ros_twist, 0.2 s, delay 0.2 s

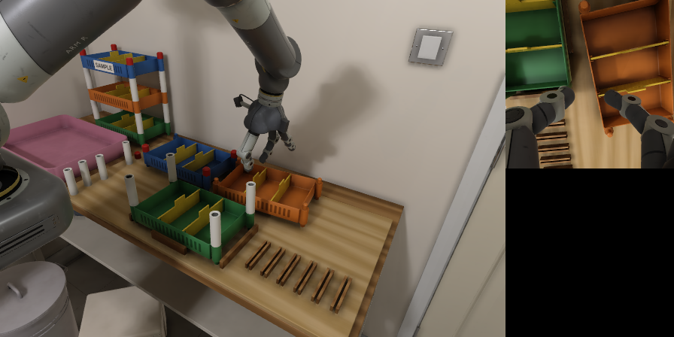R 606 -179 1007, 3 18 -98, 99 -14 1, 38, tips 0 -32 176, 30 124 157, 0 29 178, -30 123 158. Camera -60 -571 1422, 74 45 -50, 53 -85 3

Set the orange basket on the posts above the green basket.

twist: {linear: {x: 0.162, y: 0.018, z: -0.137}, angular: {x: -0.29, y: 0.00, z: 0.40}}
gripper: {position: 0.038}
thumb: {thumb_x: 0.000, thumb_y: 0.000, thumb_z: 0.000}
index: {index_x: 0.000, index_y: 0.000, index_z: 0.000}
middle: {middle_x: 0.000, middle_y: 0.000, middle_z: 0.000}
ring: {ring_x: 0.000, ring_y: 0.000, ring_z: 0.000}
